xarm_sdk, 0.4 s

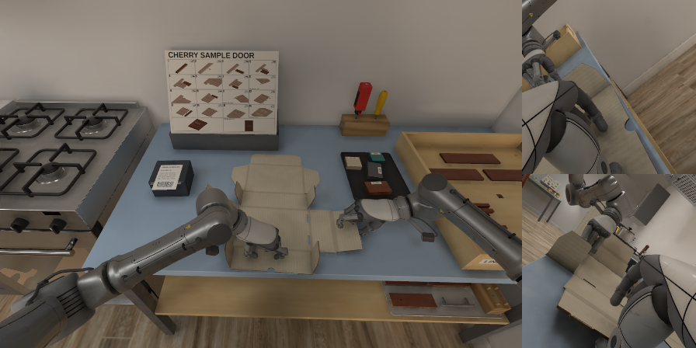R 571 -224 21, 1 47 -88, 1 88 47, 27, tips 15 21 122, 17 80 123, 7 47 80, -11 43 72. L 472 15 8, 0 -9 -100, 0 100 -9, 27, tips 15 -21 122, 17 -81 123, 6 -47 80, -11 -43 71. Base. Camera 136 5 670, 71 5 -70, 7 -100 0
right.set_servo_cartesian([570.6, -223.8, 20.7, 151.8, 0.1, 179.5])
right.set_gripper_position(219)
right.move_thumb(14.8, 20.7, 122.2)
right.move_index(16.7, 80.1, 123.2)
right.move_middle(6.6, 47.1, 80.4)
right.move_ring(-10.7, 43.4, 71.6)
left.set_servo_cartesian([471.6, 15.2, 8.2, -174.8, -0.1, 179.9])
left.set_gripper_position(220)
left.move_thumb(14.9, -20.9, 121.7)
left.move_index(16.7, -80.6, 123.3)
left.move_middle(6.3, -47.4, 79.8)
left.move_ring(-10.8, -43.4, 71.3)
base.move(0.0, 0.0, 0.0)

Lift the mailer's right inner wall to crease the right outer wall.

right.set_servo_cartesian([571.5, -204.3, 63.3, 144.8, 0.0, 179.4])
right.move_thumb(14.8, 21.4, 122.9)
right.move_index(16.4, 80.2, 123.2)
right.move_middle(6.7, 47.1, 80.5)
right.move_ring(-10.7, 43.4, 71.8)
left.set_servo_cartesian([471.0, 15.7, 5.1, -174.5, -0.2, 179.9])
left.set_gripper_position(221)
left.move_thumb(14.9, -20.8, 123.1)
left.move_index(16.3, -80.9, 123.5)
left.move_middle(6.3, -47.4, 79.2)
left.move_ring(-10.8, -43.4, 71.4)
base.move(0.0, 0.2, 0.0)
